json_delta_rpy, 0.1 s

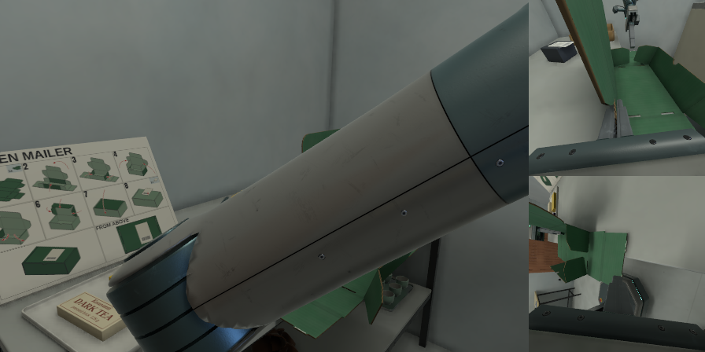R 460 -439 787, 5 69 -73, 1 -73 -69, 0. L 580 -42 796, -3 -85 -53, -100 1 4, 3. Base. Camera 160 586 1161, 63 -74 -24, -76 -65 1

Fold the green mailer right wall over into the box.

{"right": {"position": {"x": 0.3, "y": -0.7, "z": -0.2}}, "left": {"grip": 0.00}}
